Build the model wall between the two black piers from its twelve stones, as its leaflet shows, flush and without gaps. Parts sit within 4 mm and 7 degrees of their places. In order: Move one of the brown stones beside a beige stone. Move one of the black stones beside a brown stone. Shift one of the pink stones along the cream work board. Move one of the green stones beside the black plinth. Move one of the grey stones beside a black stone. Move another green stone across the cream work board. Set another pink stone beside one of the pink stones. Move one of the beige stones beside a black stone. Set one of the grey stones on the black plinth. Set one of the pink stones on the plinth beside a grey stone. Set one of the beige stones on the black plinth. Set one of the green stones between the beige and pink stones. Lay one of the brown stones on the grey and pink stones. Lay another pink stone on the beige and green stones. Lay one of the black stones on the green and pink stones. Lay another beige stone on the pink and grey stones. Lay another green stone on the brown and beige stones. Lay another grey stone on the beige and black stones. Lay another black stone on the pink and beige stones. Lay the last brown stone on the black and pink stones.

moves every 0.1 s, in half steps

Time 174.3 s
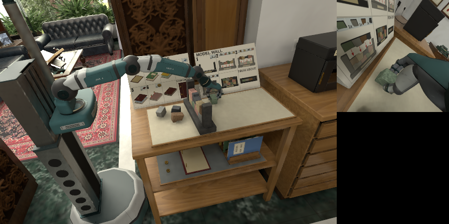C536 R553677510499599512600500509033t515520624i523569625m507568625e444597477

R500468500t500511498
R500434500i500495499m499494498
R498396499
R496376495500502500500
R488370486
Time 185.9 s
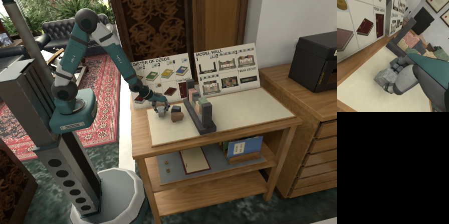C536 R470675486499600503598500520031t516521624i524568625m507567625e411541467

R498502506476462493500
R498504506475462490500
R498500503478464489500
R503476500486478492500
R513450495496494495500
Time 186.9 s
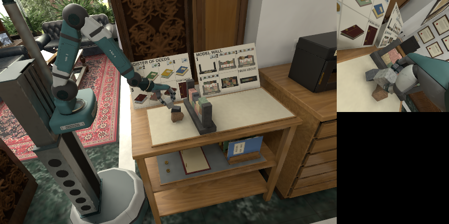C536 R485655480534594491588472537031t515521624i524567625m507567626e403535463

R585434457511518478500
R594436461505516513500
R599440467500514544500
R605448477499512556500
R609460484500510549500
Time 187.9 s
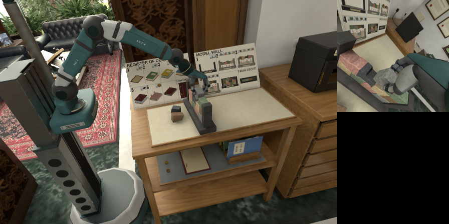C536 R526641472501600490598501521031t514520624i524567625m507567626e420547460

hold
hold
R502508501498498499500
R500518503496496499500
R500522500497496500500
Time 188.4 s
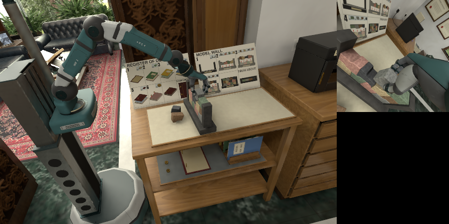C536 R526643472503599489597500523031t515520624i524567625m506566625e420548460

R500520497
R500514497
R501508498
R500504500
hold
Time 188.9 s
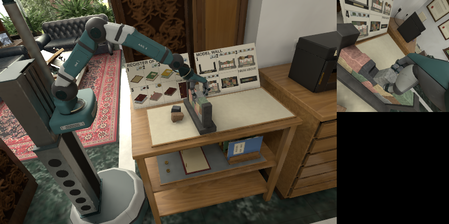C536 R526646471502599489597500523031t515520624i524567625m506566625e422549460

hold
Rt501506499i500498500m500496499
R498500499t501500500i500499500m500499500
R498496499t500498500i500502500m500502500
R498490499t500496500i500504500m500504500
R493468503t500490500i500512500m500514500
R481450509503502500500t500480500i500523500m500525500
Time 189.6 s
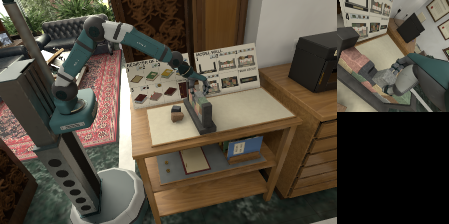C536 R526643471502599489597500523043t515515624i524573625m506573626e420548460

R451456524511510498500t500483500i500521500m500522500
R422472538520518497500
R404494545528526498500t500497500
R402512545534532500500
R409538541537536499500
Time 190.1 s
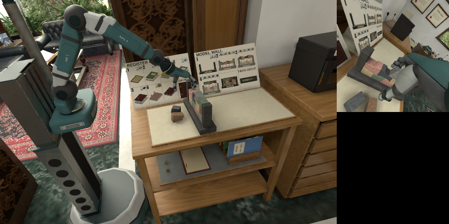C536 R504639482505599511600495502080t515499625i524594625m506595626e405536461

R421560535539538501500
R441586527539538501500
R461602517536536501500
R481600506529528501500
R492584501520520499500
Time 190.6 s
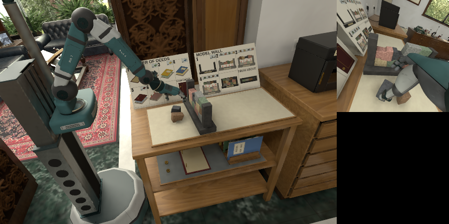C536 R493661488512592538596499471080t515499625i524594625m506595626e409540464

R498554499510512500500
R498528499
hold
hold
R501500498500500500500
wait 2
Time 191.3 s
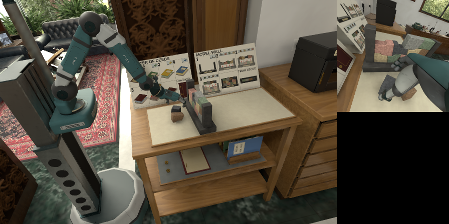C536 R493667487514591540595500467080t515499625i524594625m506595626e415544465

hold
R498520499t500504500i500495500m500496500
R497540498497498500500
R500546497i500495500m500496500
R501538498500500500500t500503500i500495500m500495500
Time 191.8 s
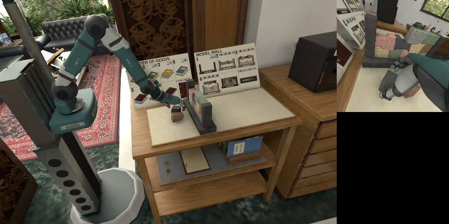C536 R493674487513591539595500468072t515503625i524589625m506590626e419547466

R500522500t500503500i500495500m500495500
Rt500503500i500495500m500495500
Rt500503500i500495500m500495500
Rt500503500i500495500m500495500
Rt500503500i500495500m500495500
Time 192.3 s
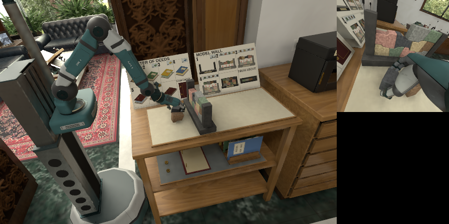C536 R493676487513591539595500468059t515507625i524580625m506582626e421549466

Rt500503500i500495500m500495500
Rt500504500i500495500m500494500
Rt500504500i500495500m500494500
Rt500504500i500501500m500494500
Rt500504500i500502500m500494500
Rt500503500i500498500m500498499
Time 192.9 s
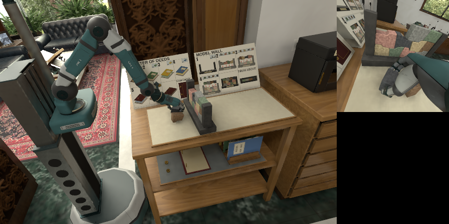C536 R493676487513591539595500468049t515511625i524577625m506574626e421549466

Rt500509499i500494499m500496498
Rt501514498i499492499m500494497
Rt501515498i499493499m500493498
R500496500t501516498i499492499m500491498
R499472502
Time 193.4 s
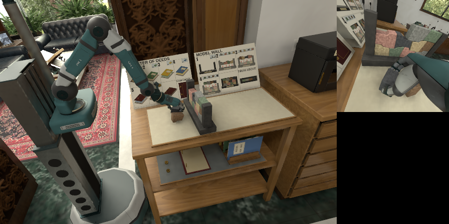C536 R493676487513591539595500468046t515513624i524574625m506574625e421549466

R495454504500498500500
R486472512500496500500
R478506521500494500500
R483530517
R493530507
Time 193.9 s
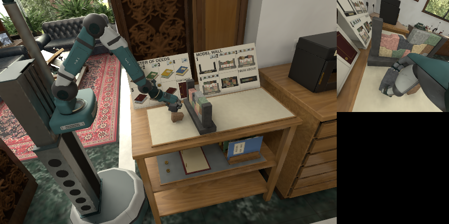C536 R489673490512591539596500471046t515513624i524574625m506574625e418547467

R499518502
hold
hold
hold
R502500501488486504500t500514498m500493498
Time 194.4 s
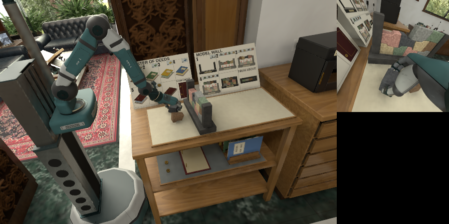C536 R489676491512591540596500471046t515513624i524574625m506574625e420549468

R504500505474472506500t500511499i500494499m500494498
R503500507469464505500t500510499i500495499
R503500507470462504500t500509500i500496500m500495499
R501500506470462501500t500508500m500496499
R501502506471460499500t499507499
